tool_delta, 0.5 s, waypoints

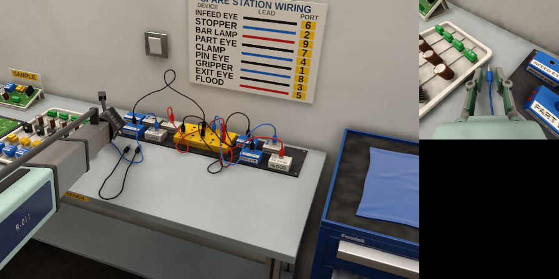R -368 729 1295, -33 51 80, 92 0 39, 28. Base. Camera 753, 1 52 86, 100 -1 0

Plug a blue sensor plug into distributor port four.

R496500503500501500472 B500500500
